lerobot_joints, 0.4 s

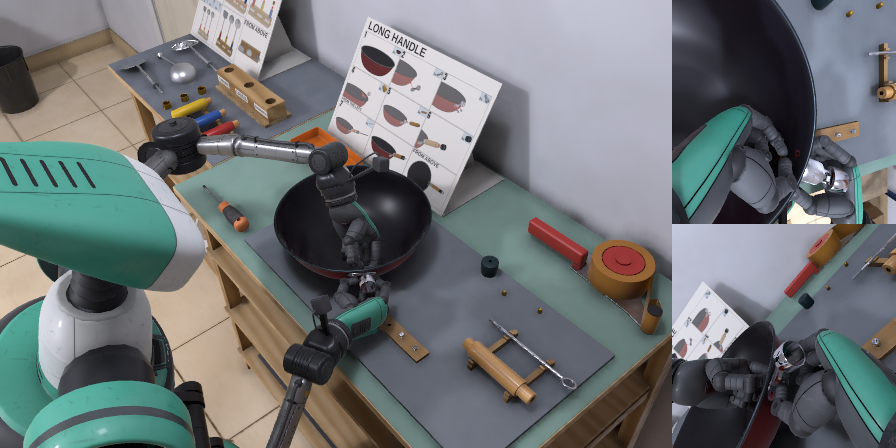R joints 25 12 -38 123 7 -41 99, 515 109 73, 22 97 -14, 96 -24 -13, 0, tips 17 35 107, 19 54 108, 7 44 68, -10 41 60, -21 40 55. L joints 90 62 -70 108 104 -71 90, 518 114 74, -35 -82 -45, -58 -19 79, 0, tips 18 -36 106, 19 -54 108, 7 -43 68, -10 -41 60, -21 -41 54. Torso joints 109. Base. Camera 298 -659 952, 17 71 -68, 95 -30 -8
{"right_j1.pos": 25.1, "right_j2.pos": 12.4, "right_j3.pos": -38.3, "right_j4.pos": 123.2, "right_j5.pos": 6.8, "right_j6.pos": -41.1, "right_j7.pos": 99.2, "right_grip.pos": 0, "right_thumb_x.pos": 17.4, "right_thumb_y.pos": 35.0, "right_thumb_z.pos": 106.5, "right_index_x.pos": 19.3, "right_index_y.pos": 54.2, "right_index_z.pos": 107.5, "right_middle_x.pos": 6.7, "right_middle_y.pos": 44.2, "right_middle_z.pos": 68.2, "right_ring_x.pos": -9.9, "right_ring_y.pos": 41.0, "right_ring_z.pos": 60.1, "right_little_x.pos": -21.2, "right_little_y.pos": 39.8, "right_little_z.pos": 54.6, "left_j1.pos": 90.5, "left_j2.pos": 62.0, "left_j3.pos": -69.6, "left_j4.pos": 107.6, "left_j5.pos": 104.3, "left_j6.pos": -70.9, "left_j7.pos": 90.1, "left_grip.pos": 0, "left_thumb_x.pos": 17.7, "left_thumb_y.pos": -35.7, "left_thumb_z.pos": 106.2, "left_index_x.pos": 19.0, "left_index_y.pos": -54.5, "left_index_z.pos": 108.1, "left_middle_x.pos": 6.6, "left_middle_y.pos": -43.4, "left_middle_z.pos": 67.6, "left_ring_x.pos": -9.5, "left_ring_y.pos": -41.2, "left_ring_z.pos": 60.1, "left_little_x.pos": -21.2, "left_little_y.pos": -40.7, "left_little_z.pos": 54.4, "t1.pos": 108.6, "forward.pos": 0.0, "left.pos": 0.0, "turn_left.pos": 0.0}

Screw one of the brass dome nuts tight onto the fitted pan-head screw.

{"right_j1.pos": 25.2, "right_j2.pos": 12.3, "right_j3.pos": -38.3, "right_j4.pos": 123.3, "right_j5.pos": 6.7, "right_j6.pos": -41.3, "right_j7.pos": 99.2, "right_grip.pos": 0, "right_thumb_x.pos": 17.5, "right_thumb_y.pos": 37.3, "right_thumb_z.pos": 105.2, "right_index_x.pos": 19.2, "right_index_y.pos": 51.9, "right_index_z.pos": 106.7, "right_middle_x.pos": 6.7, "right_middle_y.pos": 44.3, "right_middle_z.pos": 67.9, "right_ring_x.pos": -10.0, "right_ring_y.pos": 41.0, "right_ring_z.pos": 60.0, "right_little_x.pos": -21.1, "right_little_y.pos": 40.3, "right_little_z.pos": 54.3, "left_j1.pos": 81.2, "left_j2.pos": 72.9, "left_j3.pos": -67.7, "left_j4.pos": 117.7, "left_j5.pos": 103.6, "left_j6.pos": -41.0, "left_j7.pos": 56.5, "left_grip.pos": 0, "left_thumb_x.pos": 18.0, "left_thumb_y.pos": -40.5, "left_thumb_z.pos": 104.5, "left_index_x.pos": 19.1, "left_index_y.pos": -50.4, "left_index_z.pos": 105.1, "left_middle_x.pos": 6.6, "left_middle_y.pos": -44.3, "left_middle_z.pos": 65.1, "left_ring_x.pos": -9.7, "left_ring_y.pos": -42.3, "left_ring_z.pos": 57.9, "left_little_x.pos": -21.2, "left_little_y.pos": -40.7, "left_little_z.pos": 53.4, "t1.pos": 107.9, "forward.pos": 0.1, "left.pos": -0.1, "turn_left.pos": 0.0}
